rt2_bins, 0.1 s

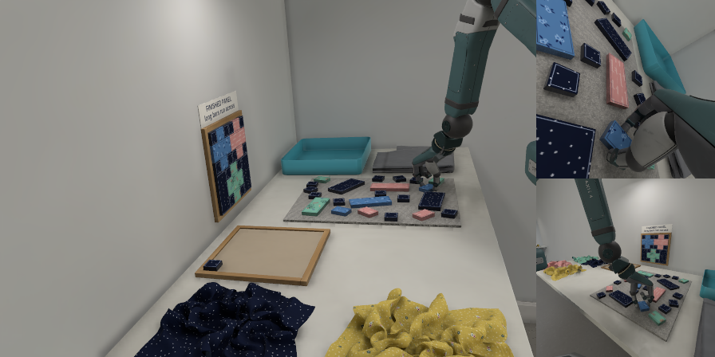R 206 -468 24, -17 -10 -98, 53 -85 0, 18, tips 15 24 125, 15 70 126, 6 43 74. Base. Camera 685 837 518, 0 -95 -30, -99 3 -10

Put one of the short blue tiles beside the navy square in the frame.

0 128 128 130 128 128 128 211 128 128 128 128 128 128 128 128 128 128 128 128
